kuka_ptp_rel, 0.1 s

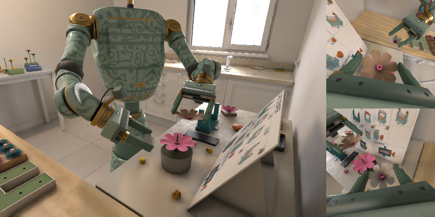R joints 56 18 -24 45 -121 85 -98, 649 -168 1013, 30 78 -55, 93 -36 -1, 70. L joints 47 9 -34 76 -144 69 -46, 613 -6 1044, 45 -69 -57, -83 -55 1, 98. Torso joints 423. Base. Camera 1053 -338 1281, -82 44 -38, 46 89 2

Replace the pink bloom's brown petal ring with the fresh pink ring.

R: PTP_REL {A1 -0.04, A2 0.05, A3 0.00, A4 0.21, A5 -0.03, A6 0.02, A7 0.14}
R: GRIP(69.3)
L: PTP_REL {A1 1.07, A2 2.19, A3 0.61, A4 2.61, A5 -0.83, A6 2.99, A7 2.08}
L: GRIP(96.0)
